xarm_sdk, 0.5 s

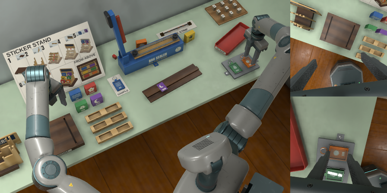R 227 -878 53, 0 1 -100, -88 48 0, 50. L 707 32 316, 0 0 -100, 0 -100 0, 128. Base. Camera -68 513 1692, 31 -46 -83, -83 -55 -1
right.set_servo_cartesian([227.3, -877.9, 53.1, 180.0, 0.3, -118.4])
right.set_gripper_position(335)
left.set_servo_cartesian([707.2, 32.3, 316.2, -179.9, 0.1, 0.1])
left.set_gripper_position(850)
base.move(0.0, 0.0, 0.0)

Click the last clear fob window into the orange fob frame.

right.set_servo_cartesian([228.4, -878.5, 51.3, 180.0, 0.0, -118.5])
right.set_gripper_position(317)
left.set_servo_cartesian([707.3, 32.5, 316.1, -179.9, 0.1, 0.1])
base.move(0.0, 0.1, 0.0)
